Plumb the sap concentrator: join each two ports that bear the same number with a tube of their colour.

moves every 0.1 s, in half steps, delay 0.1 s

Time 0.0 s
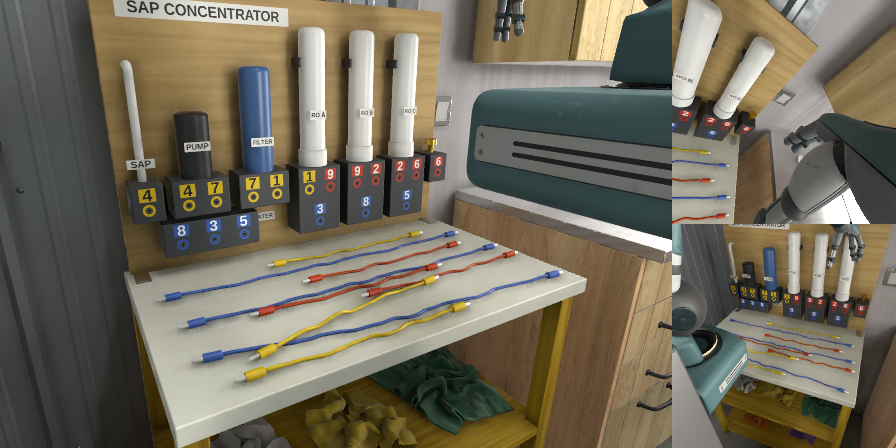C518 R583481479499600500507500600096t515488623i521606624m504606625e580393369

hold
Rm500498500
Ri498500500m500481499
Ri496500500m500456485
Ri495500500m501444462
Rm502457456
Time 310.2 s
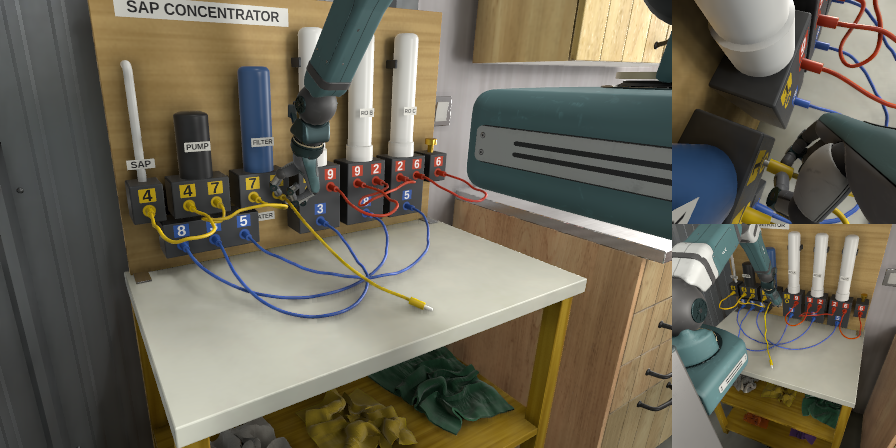C518 R470565482424564511563570533001t517535605i519558608m507545562e529448416

hold
hold
R499500503t502512494i502488493
R502500499t501504498i501496498
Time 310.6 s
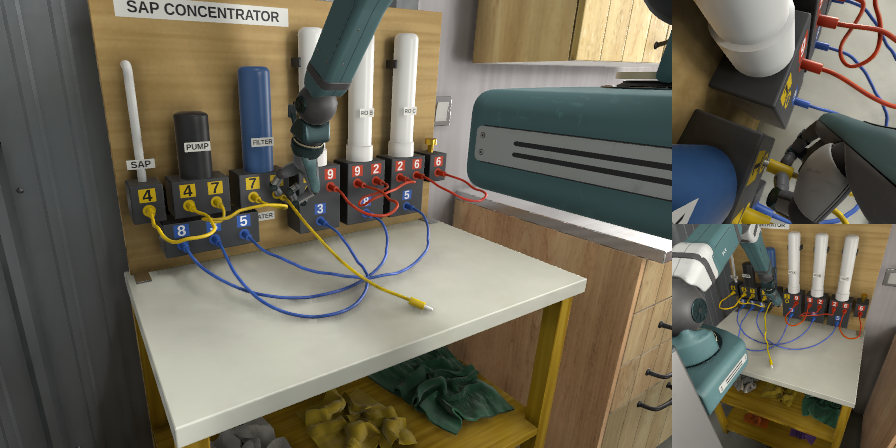C518 R470565482424564511563570533001t517535605i519558608m507545562e529448416

R507500491t500499500i500501500
R512500482t500497500i500503500
R516502471500498500500t500496501i500503500
R516500471
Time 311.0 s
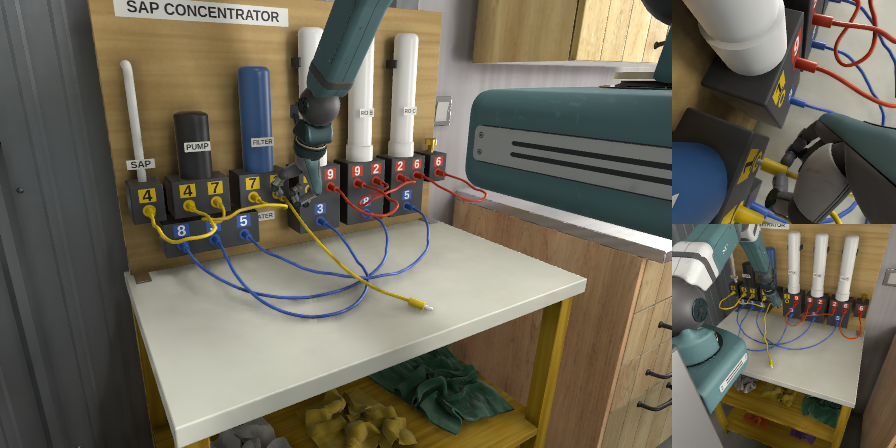C518 R472565479423563511563570534005t517532606i519560608m507545562e530446415

R508500483t500499500i500502500m500499503
R502500495i499502500m500499507
R500500500m500499509
Rm500499507
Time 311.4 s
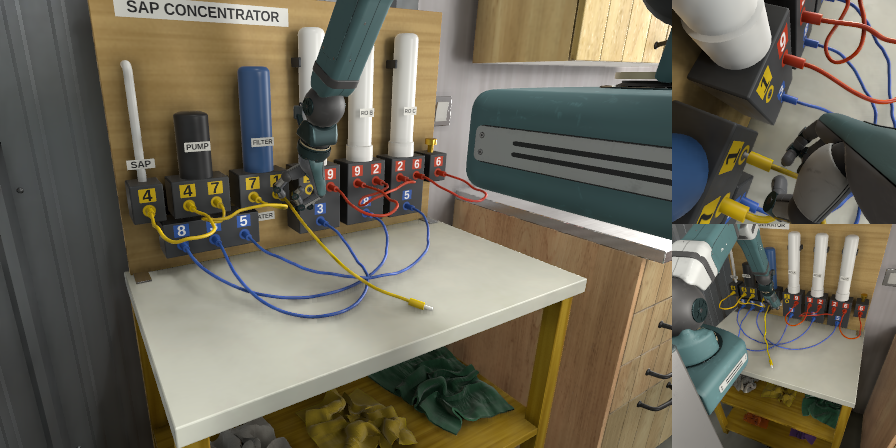C518 R473565477423563511563570534007t517531606i518563608m507543570e530444414

Rt500505500i500495500m500500506
hold
R499500503i501495500
Ri501495500
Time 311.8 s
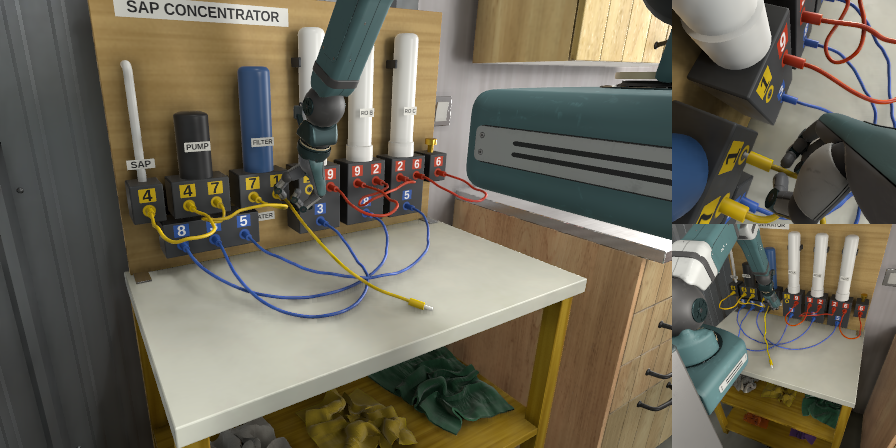C518 R473565477423563511563570534000t517536606i518558608m507543574e530444414

R499500503i501495500
R497500503t500501500i500495500
R498500505t500502500i500495499
R497498508t500503500i500494499
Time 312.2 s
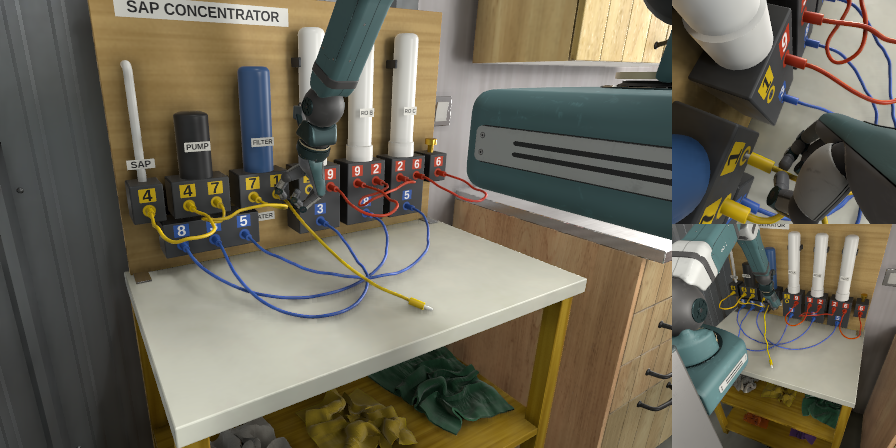C518 R473565478424564511563570534000t517537606i519554609m507543574e530445414

R494498511i501494498
R491498515t501504500i500499499
R487498521t502504498i501496497m500500499
R484496524t503507496i502492495m500500497
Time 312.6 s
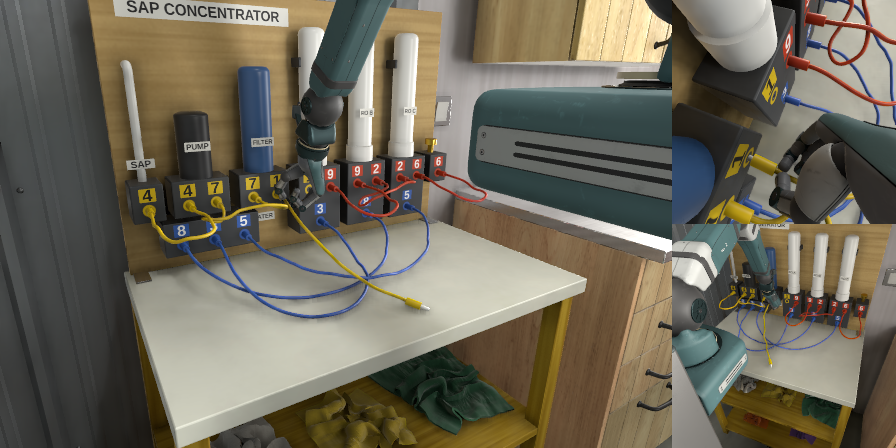C518 R472565479424564511563570534000t515538606i519554609m507543574e530446415

R483496527t503510494i502488493
R481492532m500500497
R480496530501500502500i501489494m500500497
R478494531m500500497
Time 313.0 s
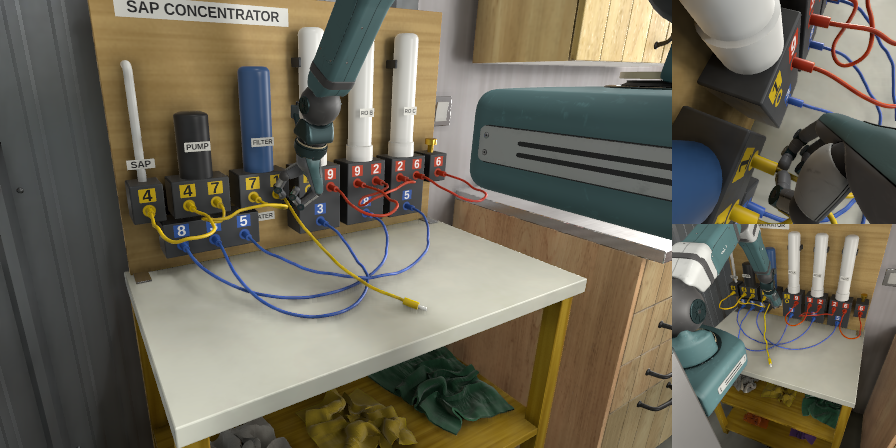C518 R472565480424564511564570533000t516538605i520553607m507544571e530448416

R481494527m500500497
R487498516m500500497
R493502505m500500497
R497502499m500500497
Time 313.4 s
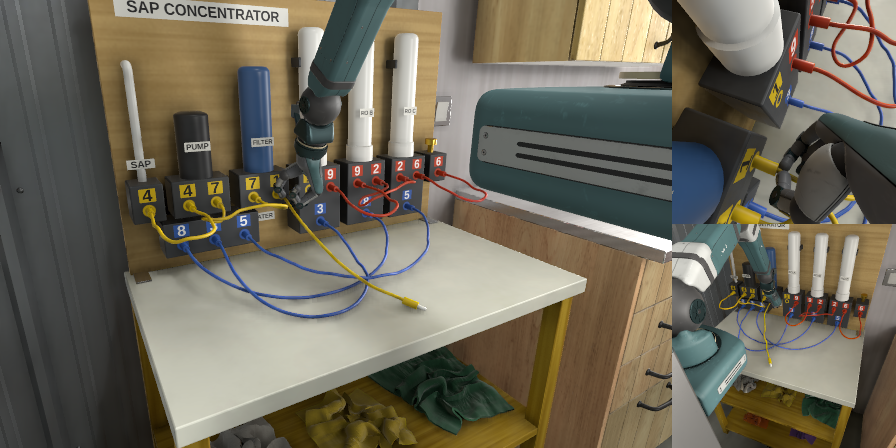C518 R472565480423563512563570534000t516538605i519553608m507544567e530447415

R500502494m500500497
hold
Rm500501498
Rt503507497i502492496
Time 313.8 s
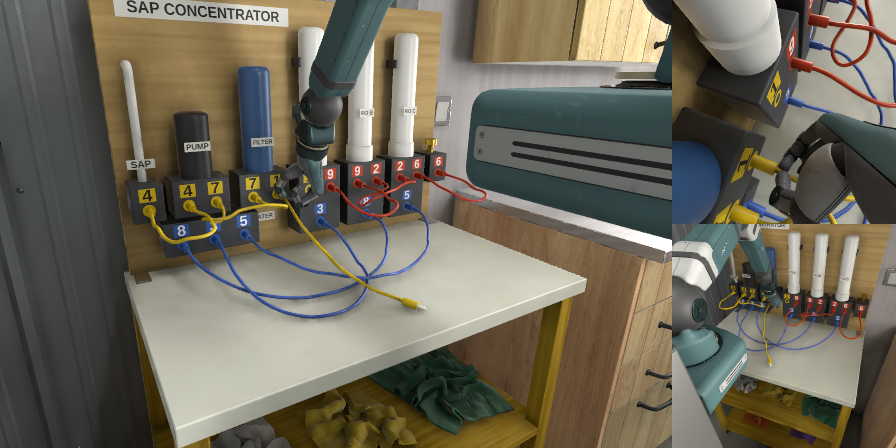C518 R472565480423563512563570534000t516537606i519553608m507544564e530446415

Rt503508496i502491495
hold
R500500500t502505497i499495496m500500502
R502498499t501498500i498504499m500499507
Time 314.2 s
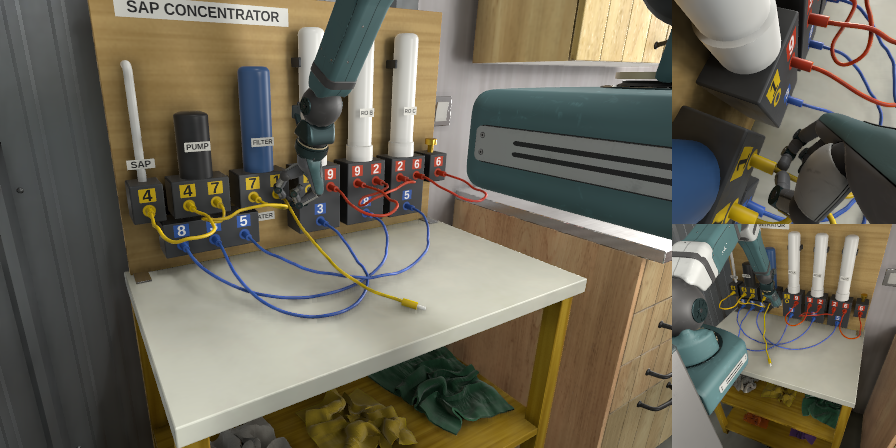C518 R472565480423563512563570534000t516537606i520553608m507545564e530446415

R506494500t501493502i498510500m499500508
R514488496500502500500t501492502i498511500
R527474491502500499500m500500502
R537464480504496500500t500498499i499503500m500500502
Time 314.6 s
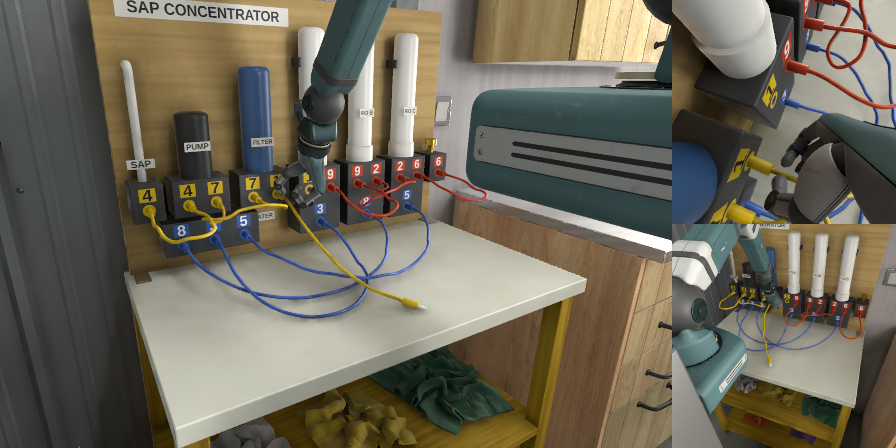C518 R476561478423563512563569535009t517530607i518564608m506544571e532442414

R550460459510486498500m500500502
R562460441516476497500
R571472433520474496500m500500502
R579488434520476496500
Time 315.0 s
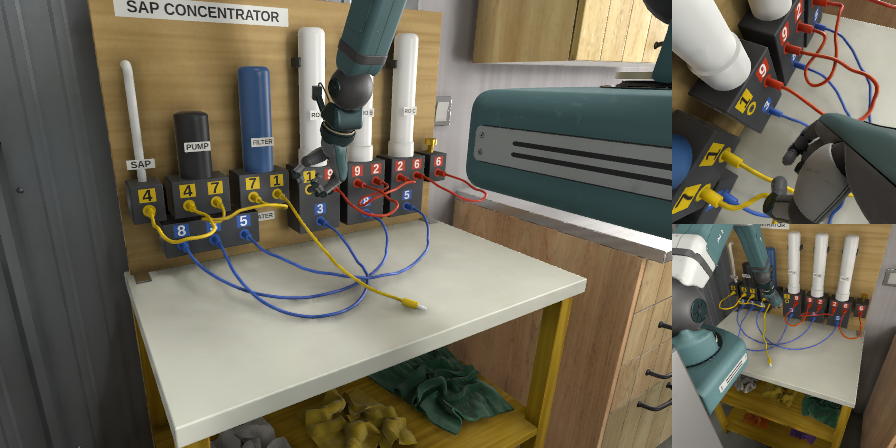C518 R490554466423564508557563553009t517530606i518564608m506544573e538428409

R582502437519478494500
R583508439521480493500
R583510439520480491500
R585510440520482491500
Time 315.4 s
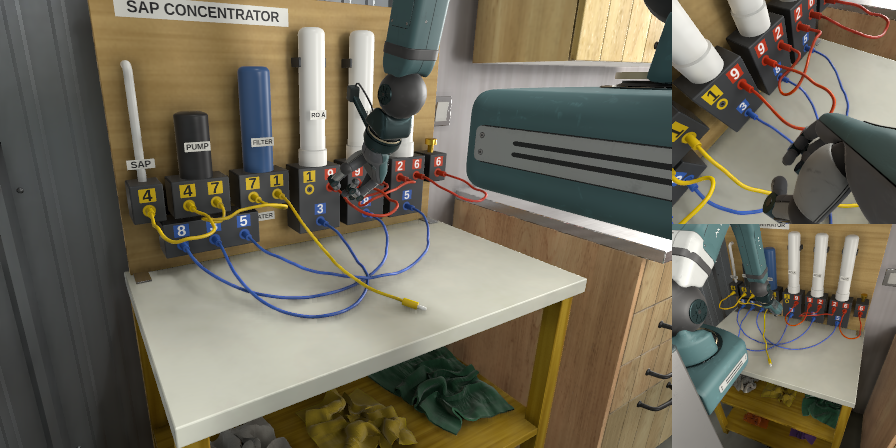C518 R506556454425566506552552568009t517530606i518564608m506544574e544423408

R584516441522484491500
R582524443521484489500
R581534444521486487500
R576542448522488486500
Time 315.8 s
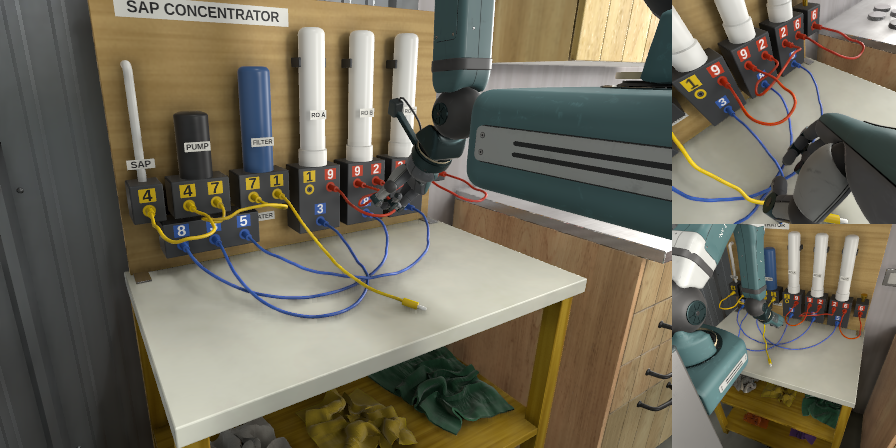C518 R527562440431572509546533582009t517530606i518564608m506544574e548427414

R567558454522488486500
R559572460522488484500
R549584466522486484500
R539588475522486484500
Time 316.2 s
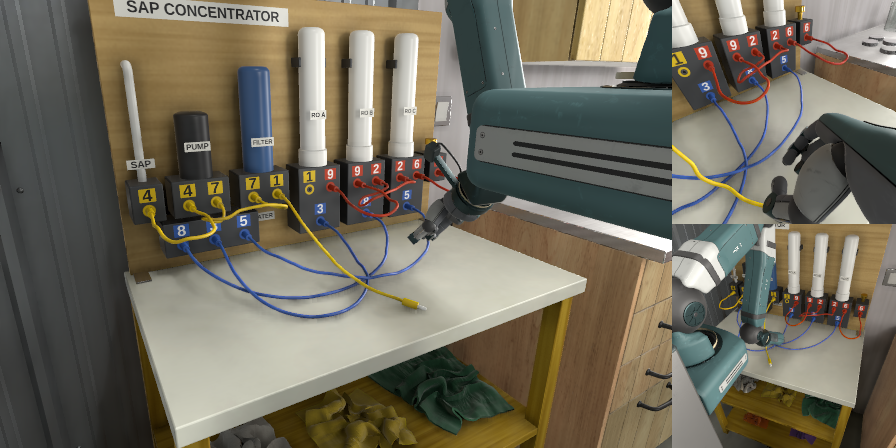C518 R538576433437577514540517590009t517530606i518564608m506544574e549450428

R529582481520486485500
R522566486516488487500
R516548491511492489500
R510530493506496493500
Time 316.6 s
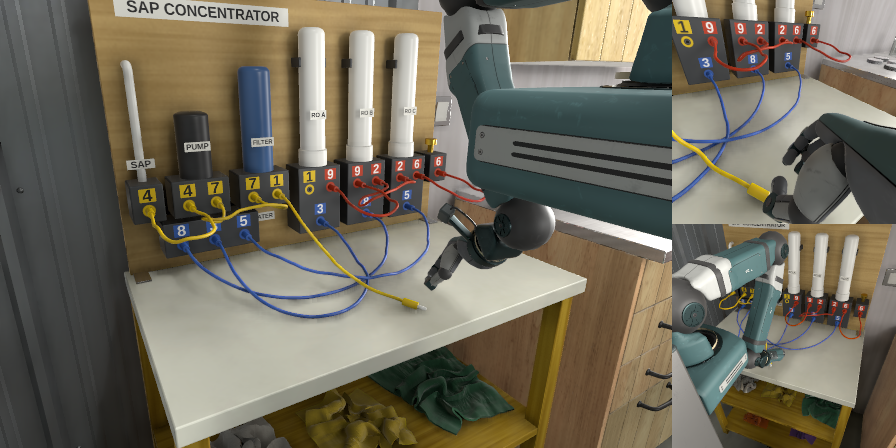C518 R543590429444581518533502594009t517530606i518564608m506544574e551472433

R506514498
hold
hold
hold
R490506502500496500500
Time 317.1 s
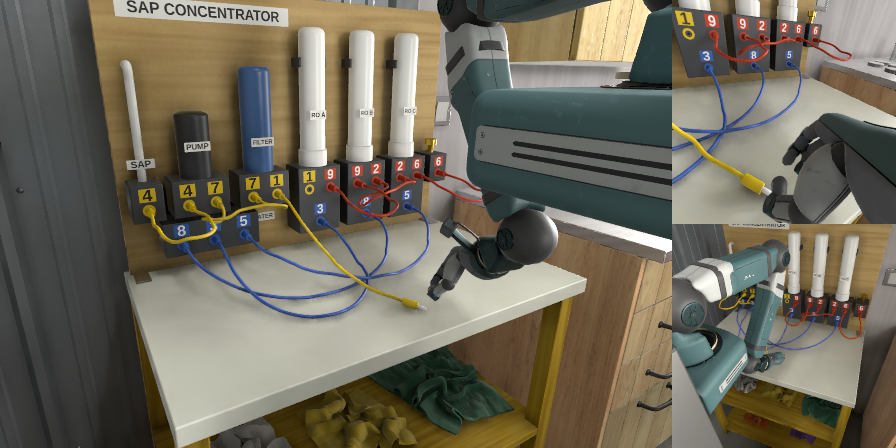C518 R544592429445581519533500594009t517530606i518564608m506544574e552475433

R479514502500492500500
R469522504500490500500
R466526508499490498500
R473528507499490498500
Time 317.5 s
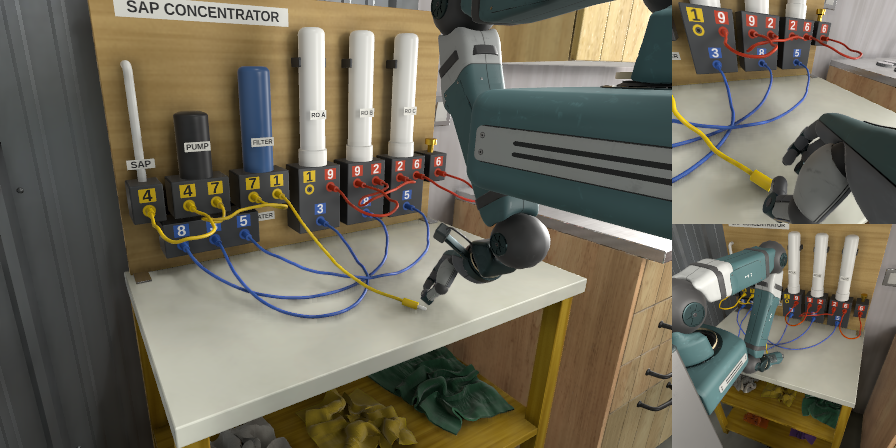C518 R538597430444582515527500596009t517530606i518564608m506544574e547477431

R481526506499494498500
R486522504500496500500
R491514504
R496506502500498500500
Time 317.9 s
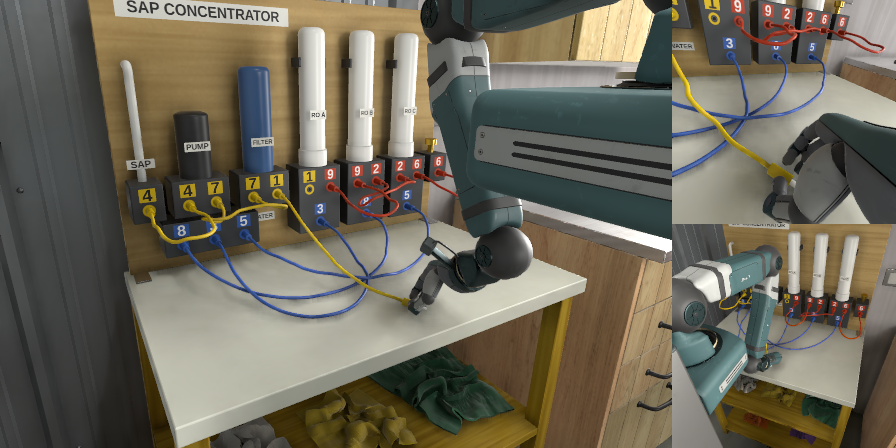C518 R535601431444582513523500597009t517530606i518564608m506544574e544480430

hold
hold
Rt501505500i501495500
hold
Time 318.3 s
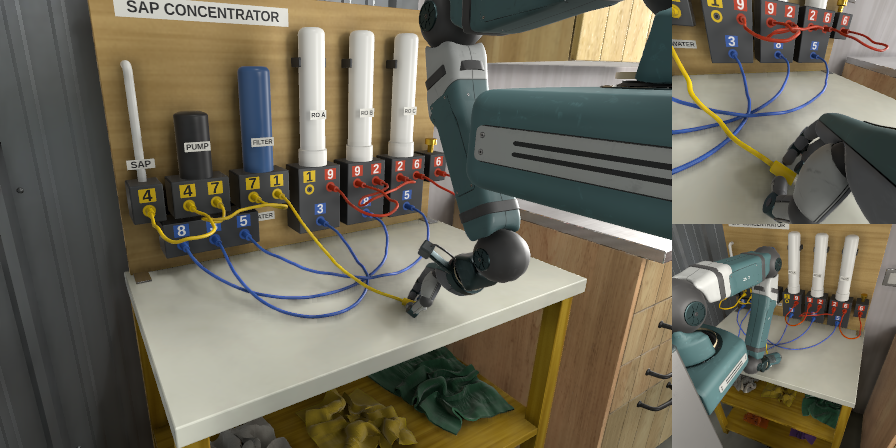C518 R534602431444582513523500597008t517531606i518564608m506544574e544480430

Rt500504500i500495500
R500500500499500498500i501495500
R501500502497496493500t500498500i500498499
R499500503492490486500t500501498i501497497m500500498
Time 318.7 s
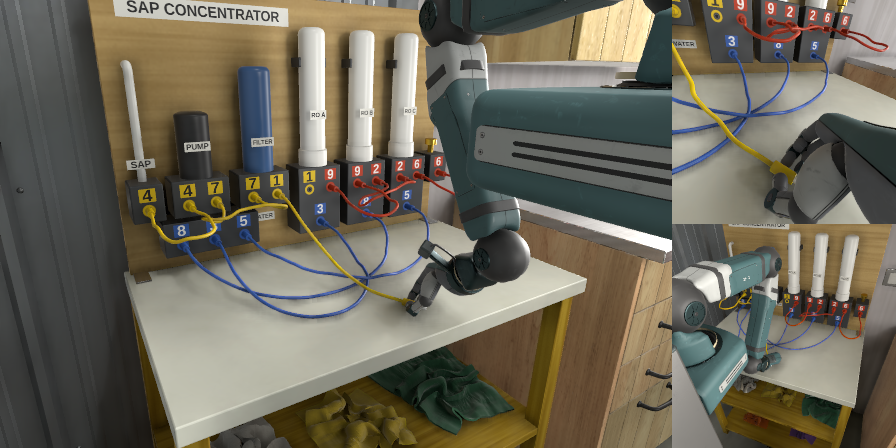C518 R535602431446583511522501598003t518533607i518559609m506544574e544479430

R494500507491484480500t501504497i501496497m500500497
R492498512492480475500
R493498514494476474500t500505498i500495498m500500497
R492498512498474475500m500500497
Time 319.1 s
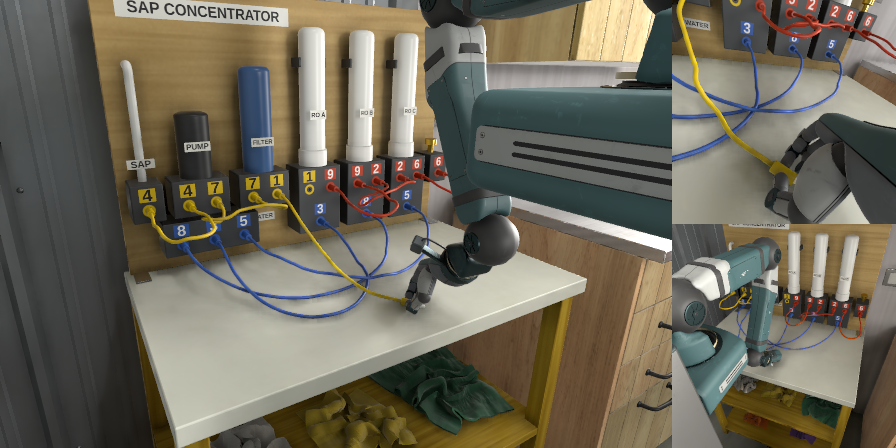C518 R534602433458591501510503599002t518534605i519558607m506544571e544470430

R492498512499472477500m500500497
R494500511501472476500t501504499i501496499m500500497
R494500511501472478500t500502500i500497500m500500497
R493500509502472480500i500498500m500500497
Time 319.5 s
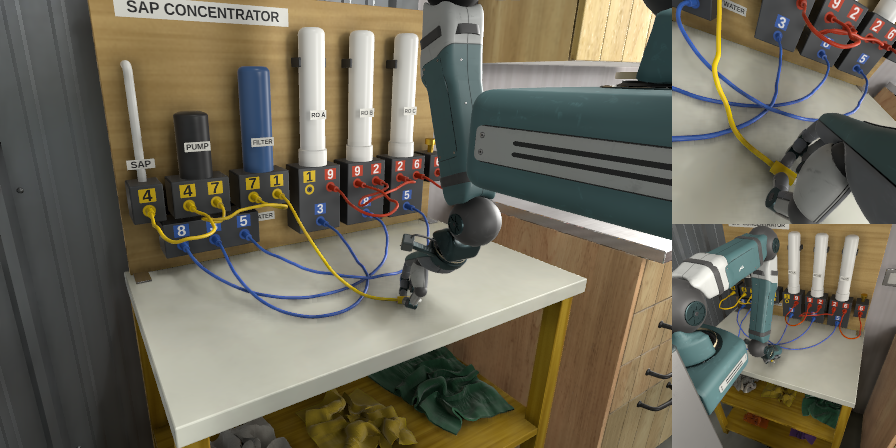C518 R533602435477597494488504599002t518534606i518558608m506544567e543465429

R493498509504470479500i500498499m500500499
R493500509505470481500
R493500509505470481500m500500501
R493500509506470482500
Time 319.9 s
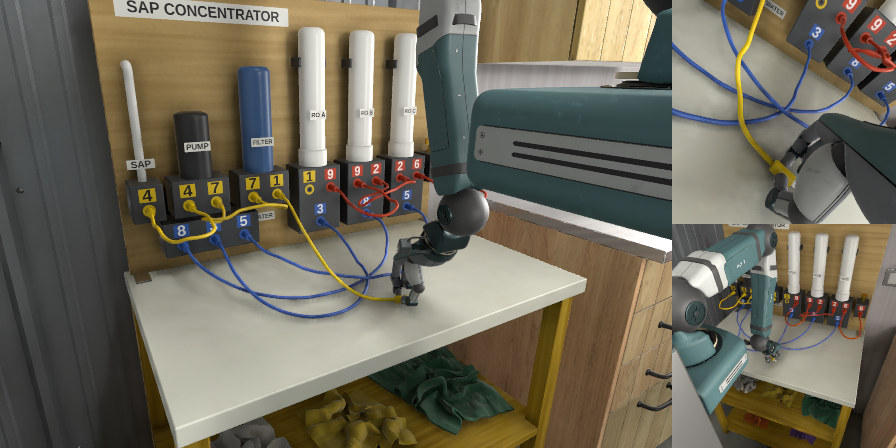C518 R532602437492599493469504595002t518534606i518558608m506544566e542462428

R494500511507470482500
R493500509508470483500
R493500509510470483500
R493500509511470485500
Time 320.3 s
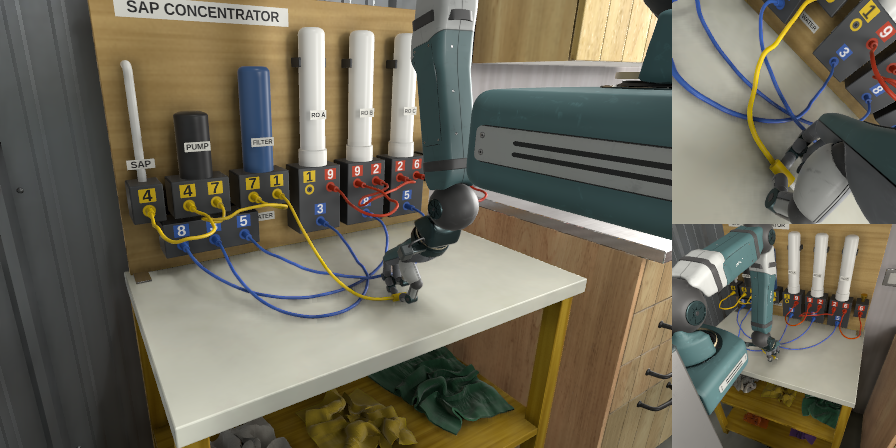C518 R531602439508600500446504584003t518534606i518558608m506544566e541461427

R493502509511470485500
R492502508513470484500
R492500508513470486500
R493500509515472485500
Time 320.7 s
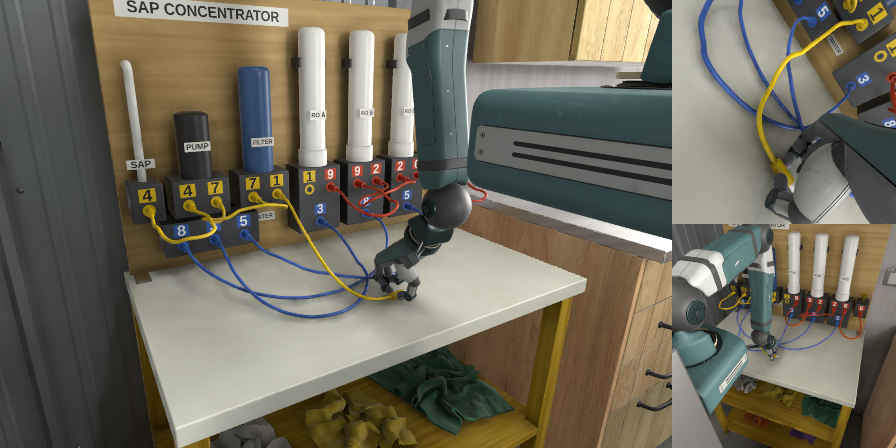C518 R530602442518598513429504571003t518534607i518558608m506544566e539461426

R493502509516472487500
R494502507518472486500
R496502506518472486500t501503498
R495502504521472487500t501504498
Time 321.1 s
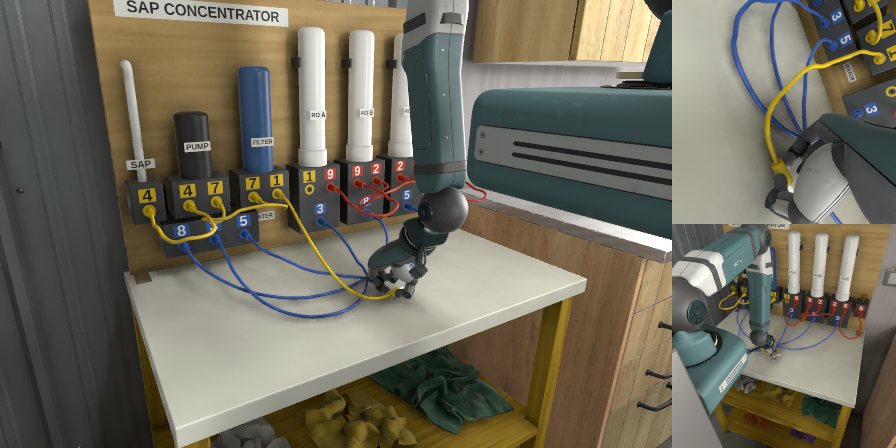C518 R529602444523593529416504554003t518533607i518558608m506544566e538463426

R496502502521474489500i501497499m500500499
R500502500523476488500t500505497i501496498m500500498
R500502500526476489500i501495498m500500497
R501502497526478489500t500506497m500501498
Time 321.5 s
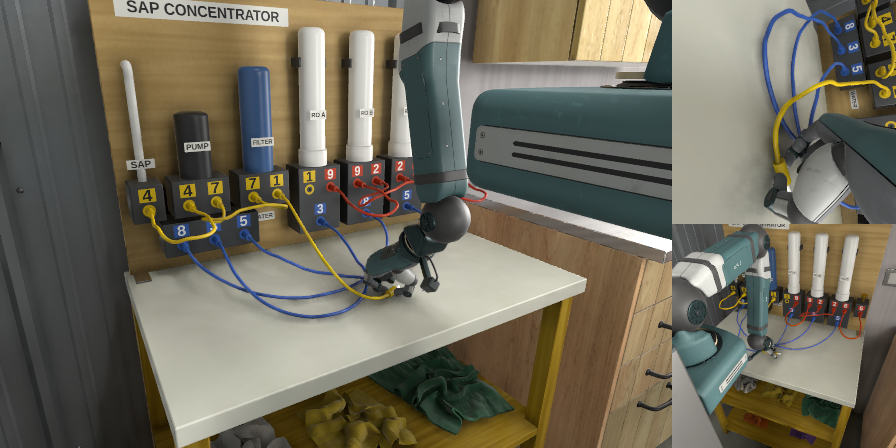C518 R529601445524585547409504540003t519534606i519559608m506544565e536467426

R501502497522482491500m500501498
R501502497517486493500
R499500498510492498500
hold
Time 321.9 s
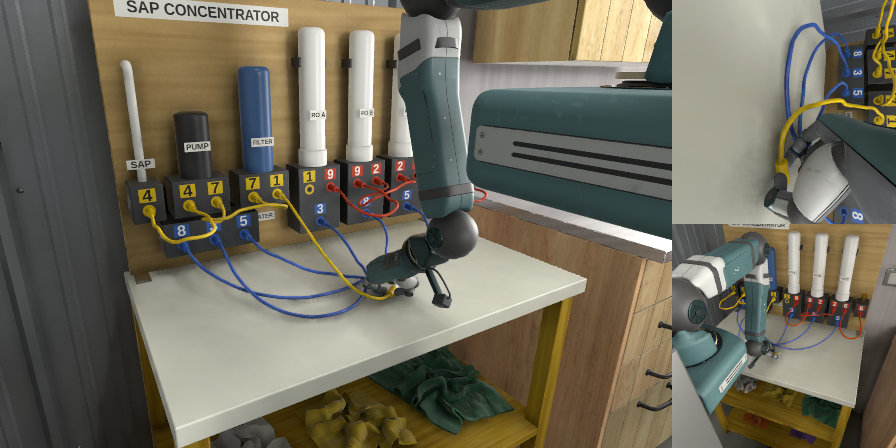C518 R529601445522576562404504529003t519534606i518559608m506545563e535472425

Rt500505497
R500500500500500500500t499503498i500497499
Rt499502499m500499502
Rm500499503
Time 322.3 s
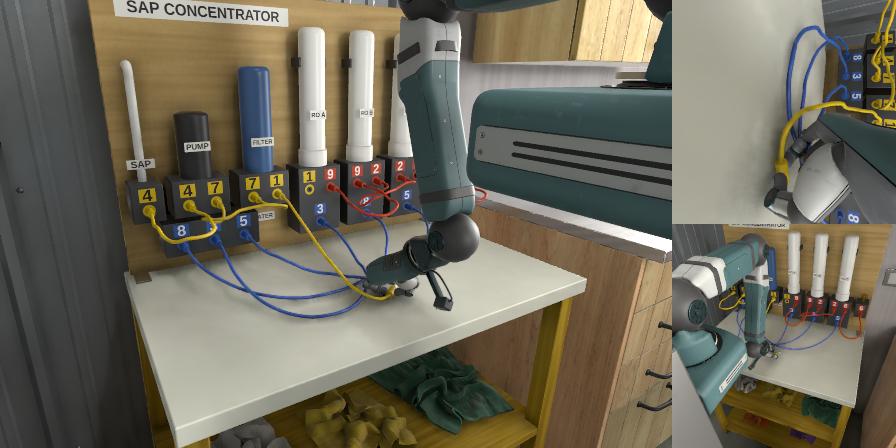C518 R529601445521576562404504529003t518534606i518559608m506545564e535472425

Rt500505498i501495498
Rt500507496i501493496m500500501
R500492500t500508496i501492496m500500499
R500478500501498497500t500509496m500501498
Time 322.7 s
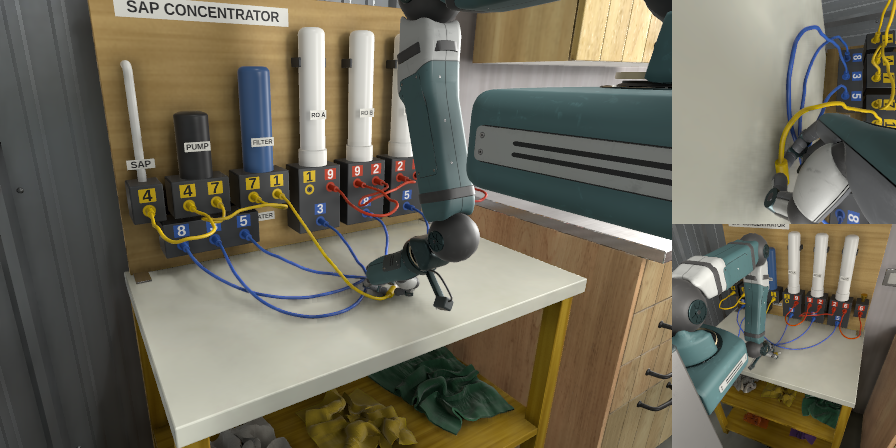C518 R529601445522576562404504529003t518534606i518558608m506544565e535471425

R498458501501494491500
R495438504500488485500
R495422504500484478500m500500499
R494412507499480477500
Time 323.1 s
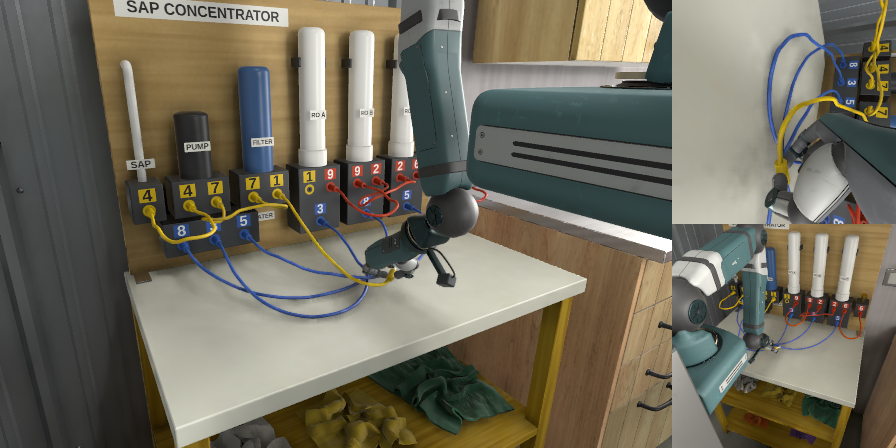C518 R528588446524573564403513521003t518534606i518558608m506545563e536456423

R493408509498478475500t501509495i502491496
R490408513498478475500t501511494i502490495
R483412520498476475500t501509495i502491496
R472420531498476475500i501492496
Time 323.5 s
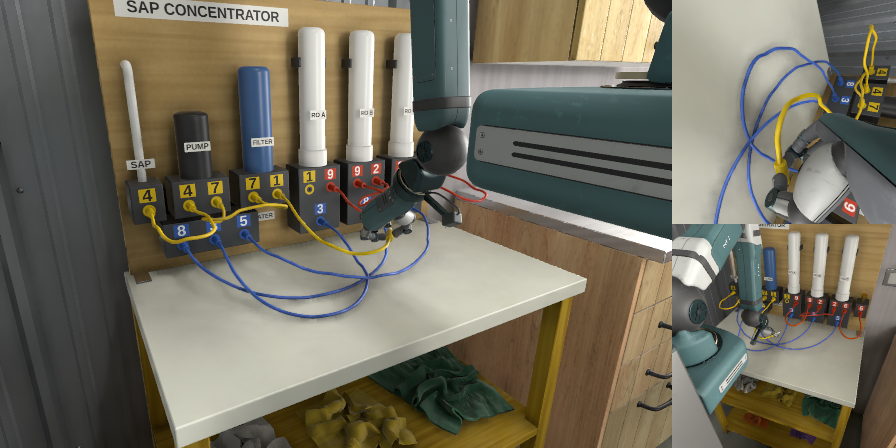C518 R526568449526569567405532504003t518534606i519558608m506545563e540432414

R461434547497476477500
R452454557497476477500
R443472565497474477500
R440486569498474479500t501511494i502490495
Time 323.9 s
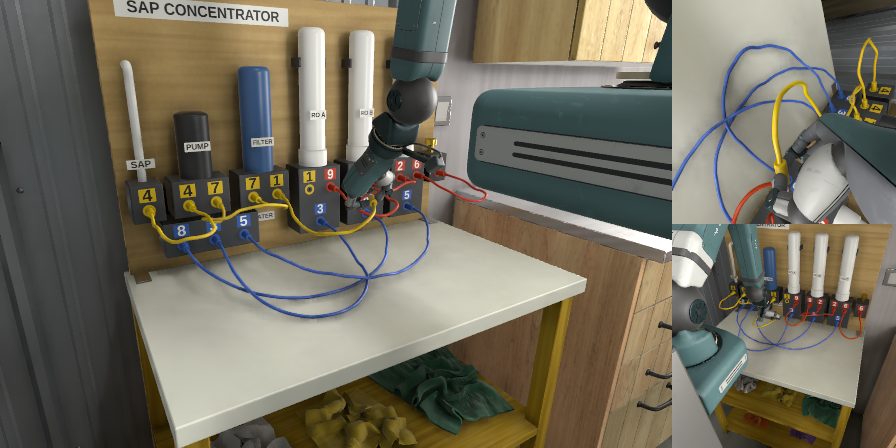C518 R516558461524566571413547486003t518534606i518558608m506545563e542423407

R438498570498474479500t501513493i502489494
R436504570496474480500t502515492i503487493
R439508571496472480500t502516491i503486492
R441514571496472480500t502518489i503484490
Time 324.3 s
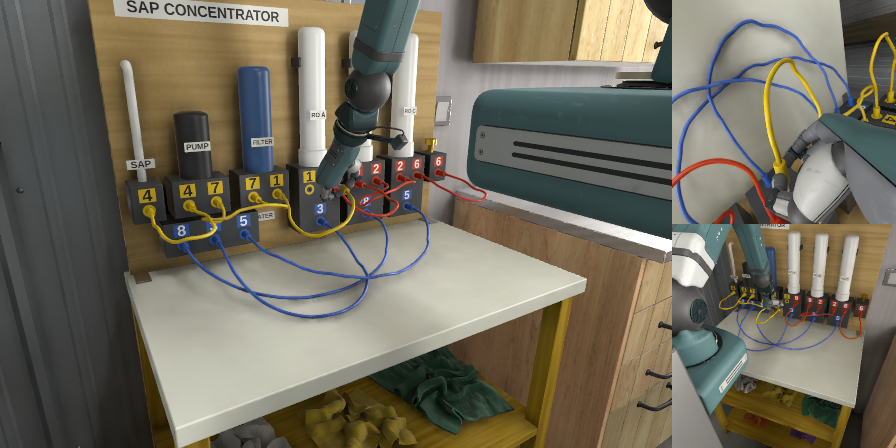C518 R502558476520564574426559469003t518534607i518558608m506545563e538430411

R449522565497476482500
R460528554496480486500
R473526540498486490500
R483518527500490494500
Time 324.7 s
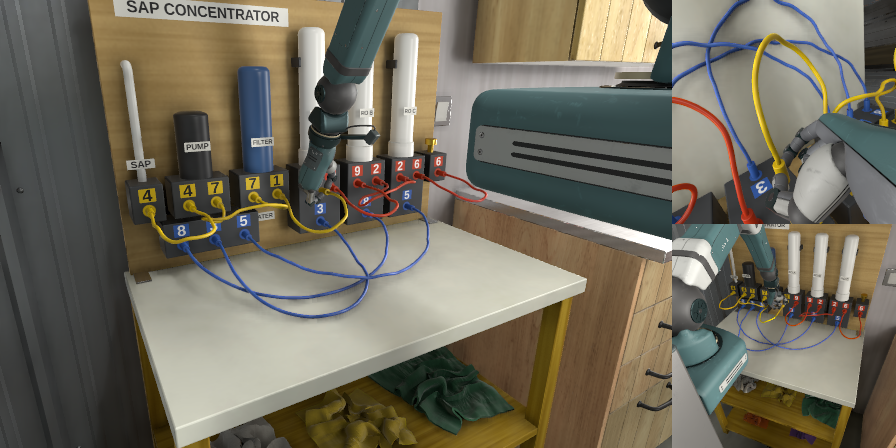C518 R493564489516564575440566456002t517534606i520558608m506545563e534442416

R491510515501494497500
Rt503516490i501486491
Rt502512493i500489494m500500499
R499500498500500500500t502508495i500493496
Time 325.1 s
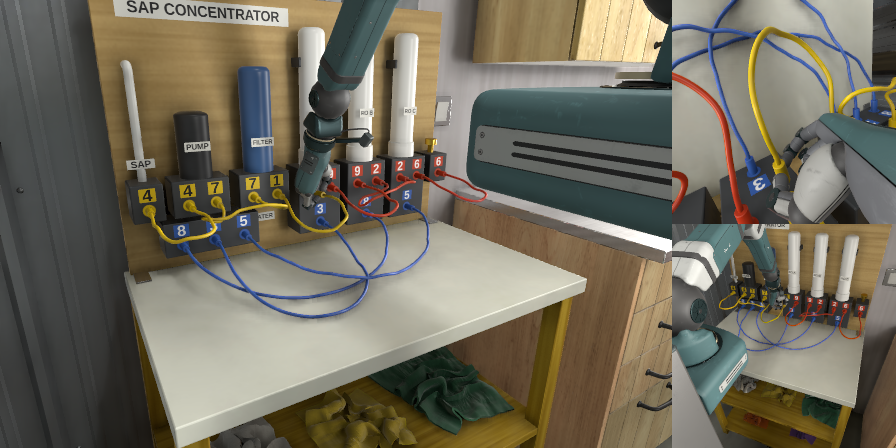C518 R492564490515564575441567455003t517534606i519558608m506545563e533445417

R500500500
hold
hold
R499500503
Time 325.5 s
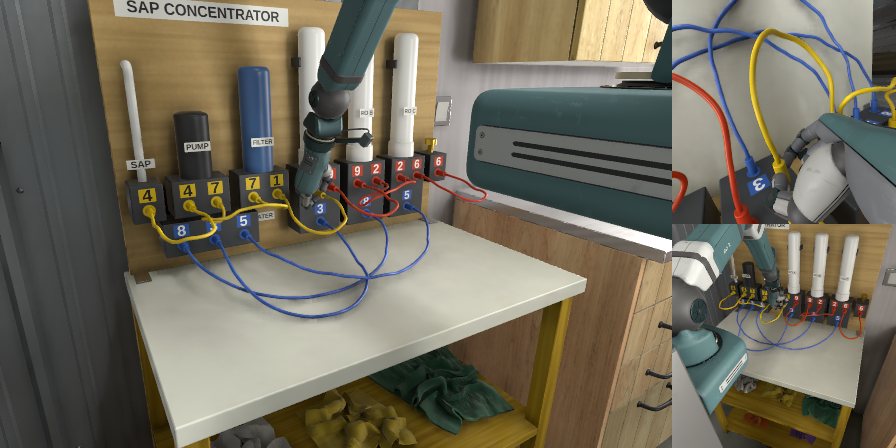C518 R492564490515564575441567455003t518534606i519558608m506545562e533445417

R495498509
R493498509
R495498509
R496498510
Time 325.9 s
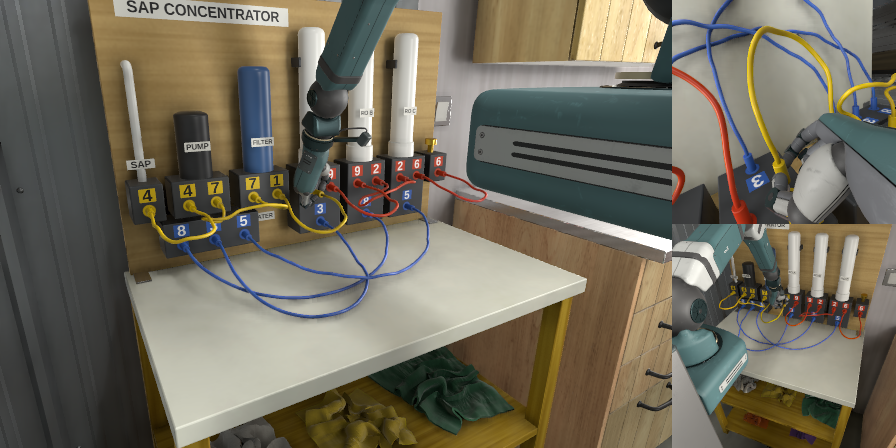C518 R491564492515564575441567455003t518534606i519558608m506545562e533446417

R494498511
R495498509
R496500506
R497500503
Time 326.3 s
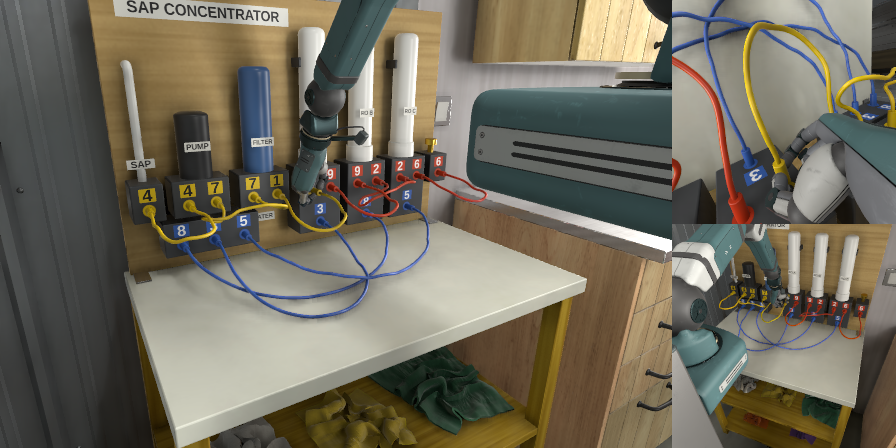C518 R490564494515564575441567455003t518534606i519558608m506545562e533448418

hold
hold
hold
R499500503
R497498503
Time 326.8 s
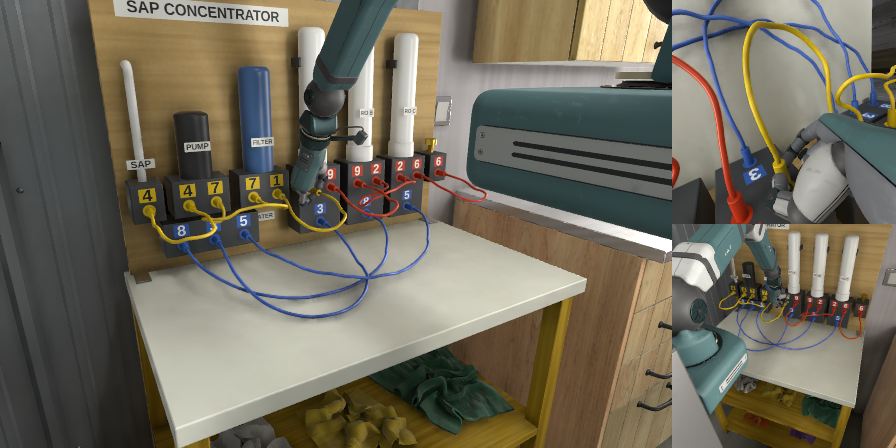C518 R490564494515564575441567455003t518534606i519558608m506545562e532448418

R493500505
R491500504t502510495i501491495m500500501
R493500505t501512494i501489494
R497498508t500514493i501488493
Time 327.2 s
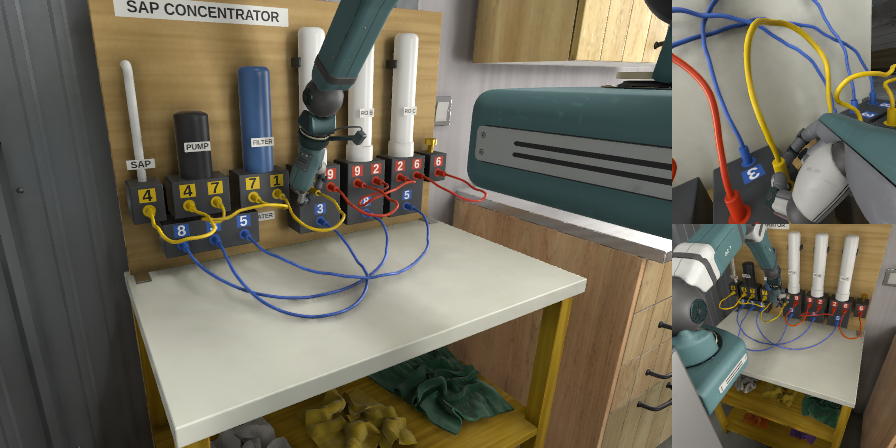C518 R489564494515564575441567455003t520534606i519558608m506545563e532449418

R500498511t500515492i502487493
R498500512t500517491i503485492
Rt500518490i503485491
R496500506i501484490
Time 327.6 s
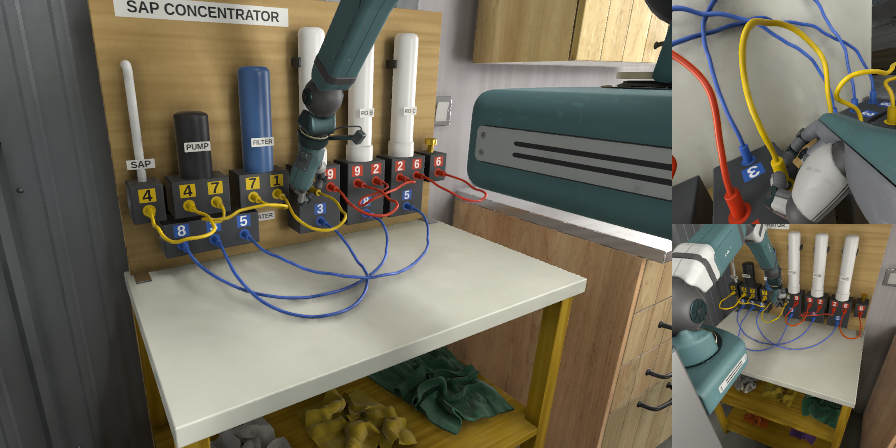C518 R489564495515564575441567455002t520534606i520558608m506545563e532450418

R495498504
hold
hold
hold
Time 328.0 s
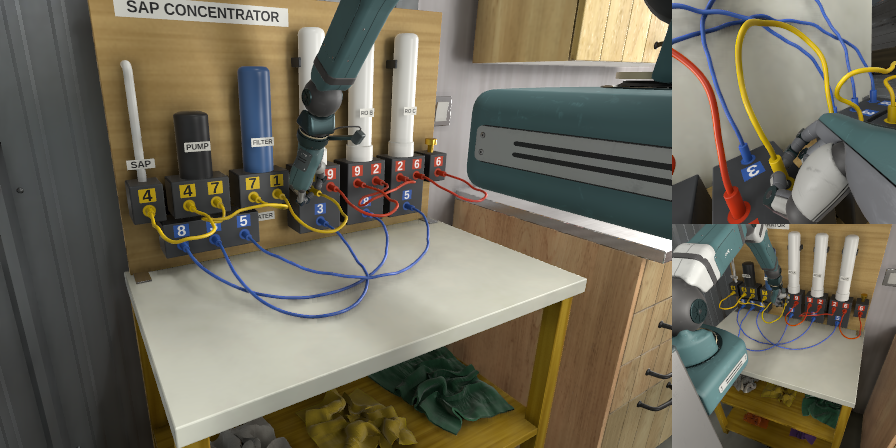C518 R489564496515564575441567455002t520534607i519558608m506545563e532450418

R499498503496506500500
R498500501494510500500
R498500501492512501500
R496498502492512501500
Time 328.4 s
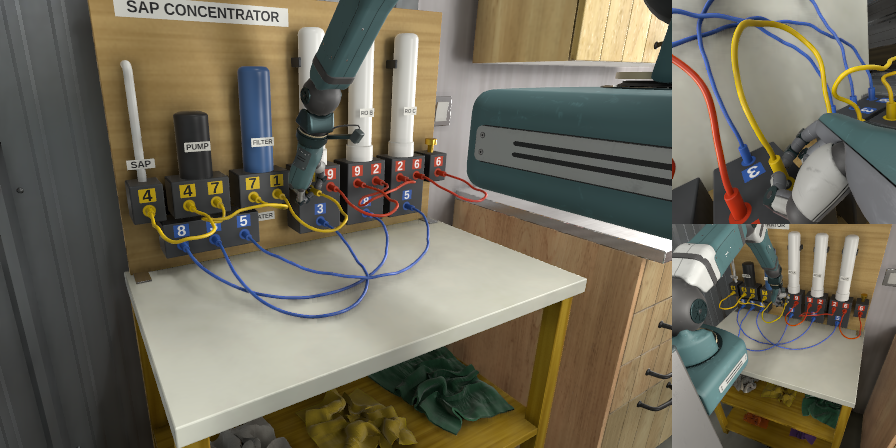C518 R489564495518566572439565456002t520534607i519558608m506545563e532450419

R496498502491512499500
R495500504494510500500
R496500506
hold
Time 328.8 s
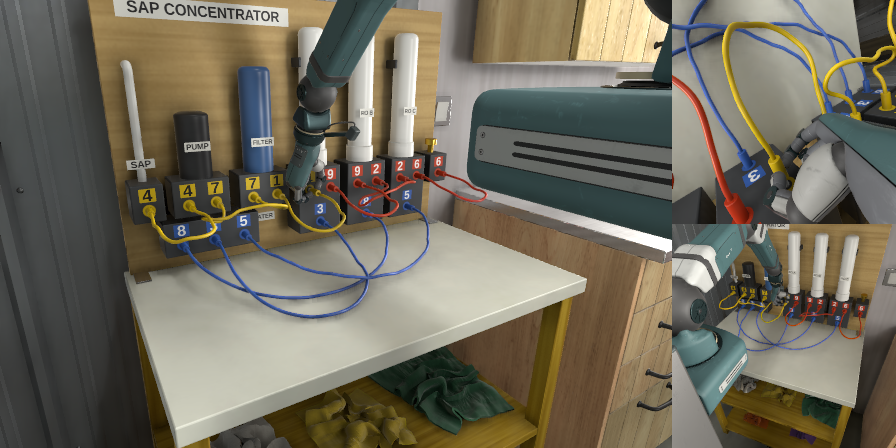C518 R488564495524570567435563457002t520534607i519558608m506545563e532452419

hold
R497500503
hold
hold
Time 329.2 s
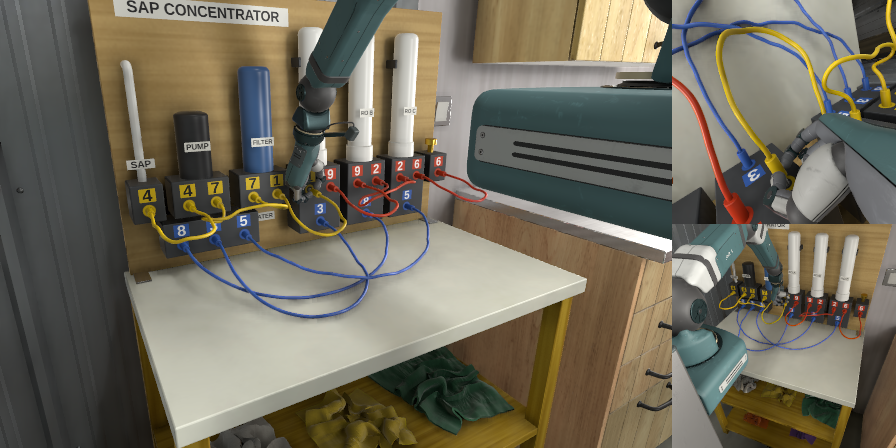C518 R488564496524570567435563457002t520534607i519558608m506545563e532452419

hold
hold
hold
R507498486
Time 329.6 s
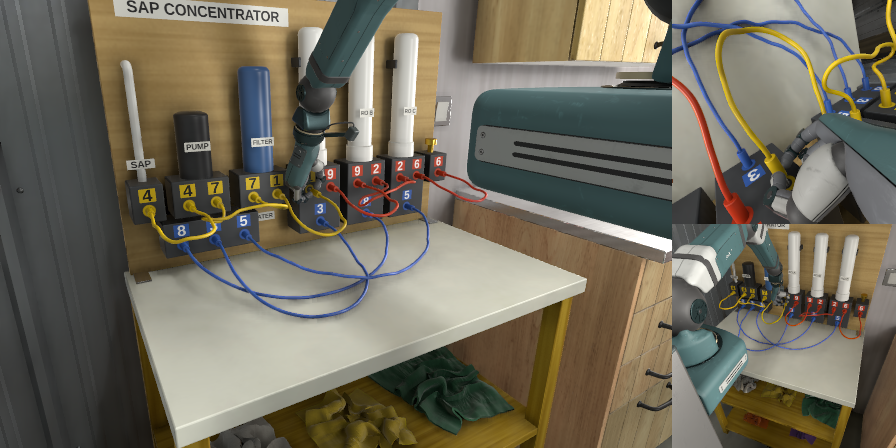C518 R488564496524570567435563457002t520534607i519558608m506545563e532452419

R517496469
R529496451501504502500t500516490i502486491
R539498438500508504500t500512493i501489494m500500499
R545502433502518510500
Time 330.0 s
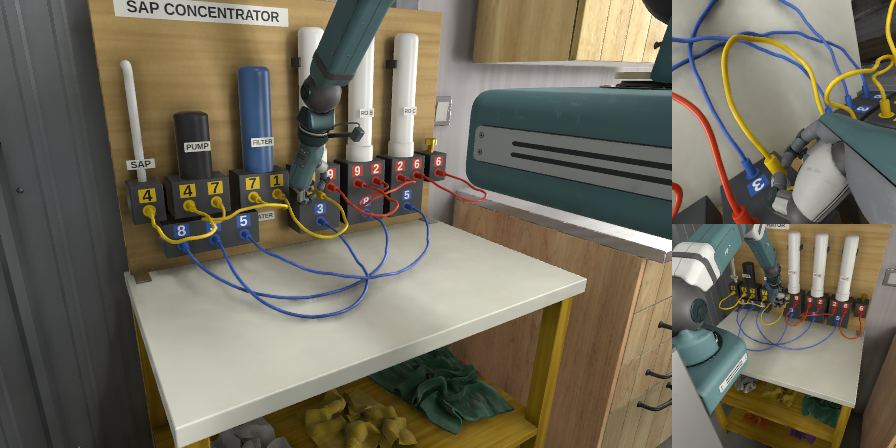C518 R494564486524570567433562459002t519534607i519558609m506545563e533443416

R549510436504528516500t500513492i502488493
R551518441504532520500t501515491i503486492
R552522448504532520500t501516490i503485490m500500501
R553526451501532519500t501517489i503484489
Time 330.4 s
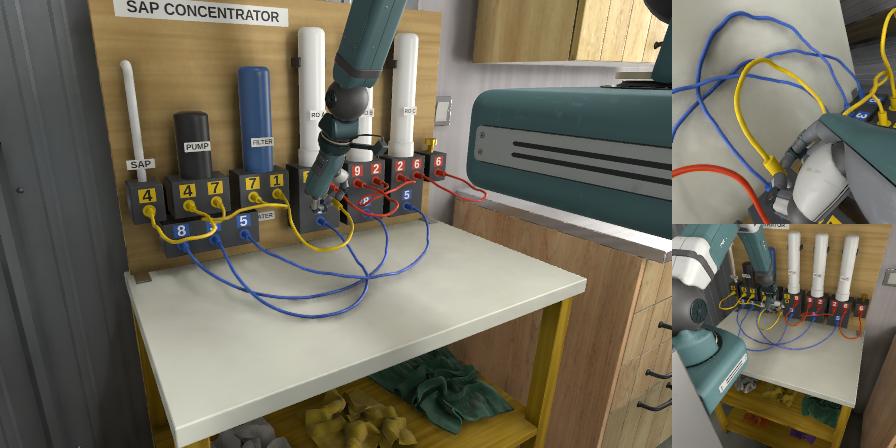C518 R505567473529572564418553478002t518534607i518558609m506545562e536435414

R552530454501532519500t501518489i503483489
R552532458502532521500
R553532460502532521500t501512494i501490495
R553534460502530521500
